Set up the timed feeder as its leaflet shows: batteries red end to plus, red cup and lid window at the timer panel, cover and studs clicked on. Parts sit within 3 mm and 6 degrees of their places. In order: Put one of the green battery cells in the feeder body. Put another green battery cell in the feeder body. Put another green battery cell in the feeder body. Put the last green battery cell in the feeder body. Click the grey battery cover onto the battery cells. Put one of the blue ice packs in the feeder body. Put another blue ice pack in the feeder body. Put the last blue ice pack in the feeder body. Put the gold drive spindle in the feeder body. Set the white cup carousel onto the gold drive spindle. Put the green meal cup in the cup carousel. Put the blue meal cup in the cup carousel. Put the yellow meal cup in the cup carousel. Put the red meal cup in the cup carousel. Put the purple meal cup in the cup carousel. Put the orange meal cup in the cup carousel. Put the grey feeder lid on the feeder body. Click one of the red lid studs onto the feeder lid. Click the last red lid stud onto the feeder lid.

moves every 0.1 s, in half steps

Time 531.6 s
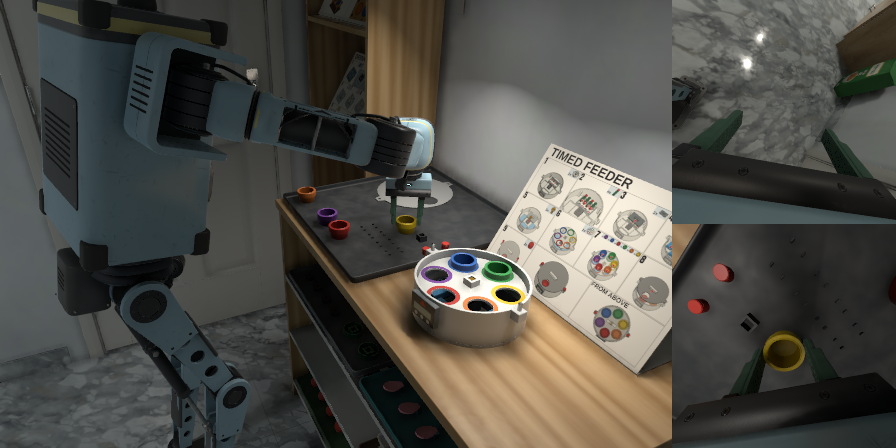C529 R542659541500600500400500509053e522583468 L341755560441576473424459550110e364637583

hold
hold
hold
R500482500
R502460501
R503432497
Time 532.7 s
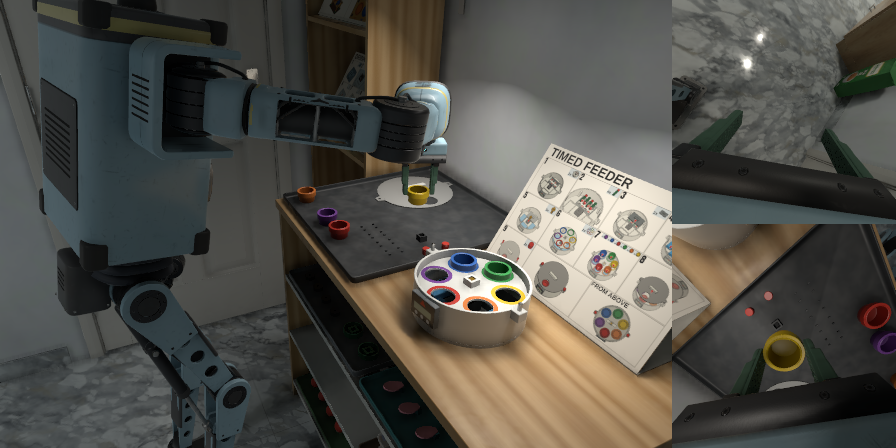C529 R548632528501600500400501496053e525571455 L341755561441576473424459550110e364637583

R537486405499474502500
R541496402500472500500
R541502400500472500500
R540502400500472500500
R539504401500472500500e484486438
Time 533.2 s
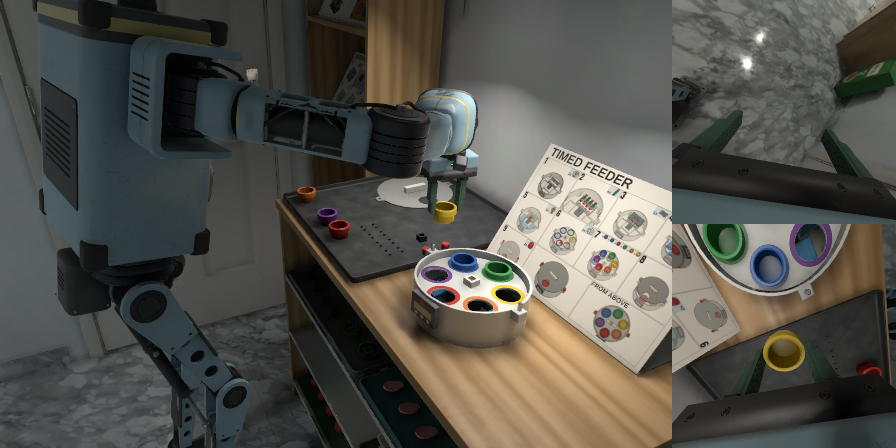C529 R559631501500600501405500470053e522569435 L341755560441576473424459550110e364637583

R541504402500472500500e482484443
R541502402500474500500
R540502400500472500500
R540504400500472500500
R539502401500472500500
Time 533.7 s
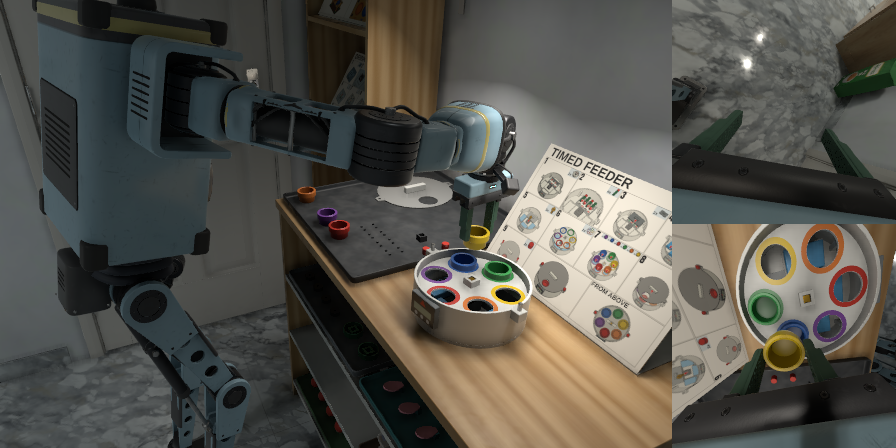C529 R571632474500600501416500446053e516566421 L341755560441576473424459550110e364637583

R538504403498472499500
R539506408498472499500
R536510415500476500500
R529516426500480500500
R518530455500488500500
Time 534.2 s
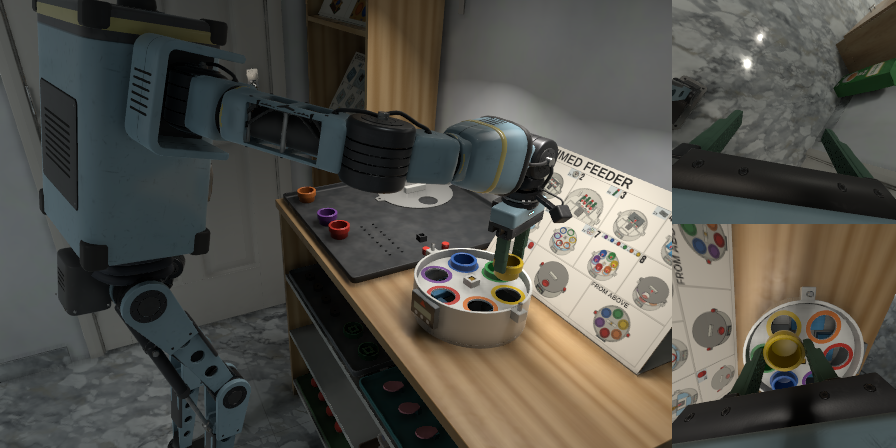C529 R580636452500600500429500429053e513566415 L341755560441576473424459550110e364637583

R507540483498494499500
R501536498
R499522502
R500510500
R500504500
